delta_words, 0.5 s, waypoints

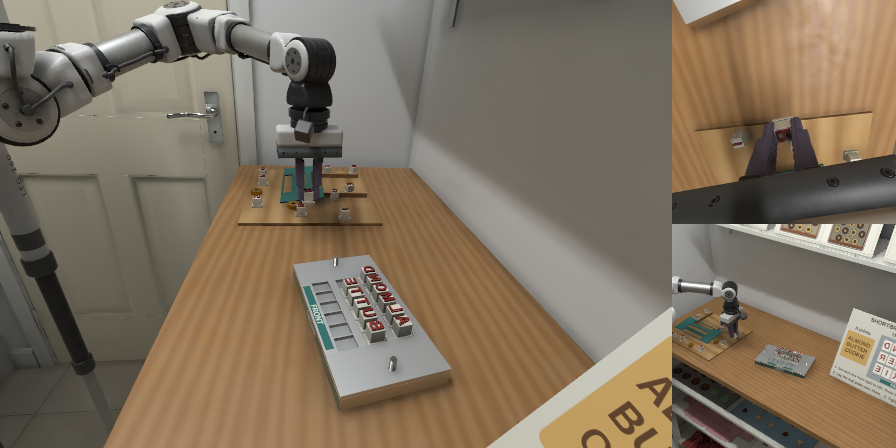R -39 243 601, 0 100 1, -98 1 -21, 17. Base. Camera 329, 2 45 89, 100 -5 0

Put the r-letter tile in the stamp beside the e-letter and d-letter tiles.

R right 58 down 8 near 162 ccw 5 close 17 B500500500
